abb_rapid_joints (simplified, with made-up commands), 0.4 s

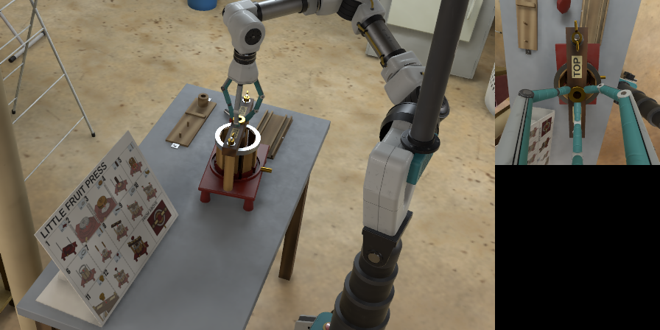R joints 119 35 -108 96 -70 86 69, 504 -87 238, 1 0 -100, -98 21 -1, 30, tips 0 -22 199, 19 10 198, -17 10 198. Torso joints 334. Base. Camera -194 1241 1378, 33 -67 -66, -86 -50 7
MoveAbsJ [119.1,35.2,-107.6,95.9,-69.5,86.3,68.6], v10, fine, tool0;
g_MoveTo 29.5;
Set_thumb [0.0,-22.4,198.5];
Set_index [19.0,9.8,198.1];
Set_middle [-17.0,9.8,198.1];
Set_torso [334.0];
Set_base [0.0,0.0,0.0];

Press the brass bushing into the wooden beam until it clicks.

MoveAbsJ [117.8,35.1,-108.3,96.1,-70.5,85.1,68.5], v30, fine, tool0;
g_MoveTo 14.8;
Set_thumb [0.0,-8.9,195.1];
Set_index [1.3,0.1,193.5];
Set_middle [-0.6,0.7,193.4];
Set_torso [332.9];
Set_base [0.0,0.1,0.0];
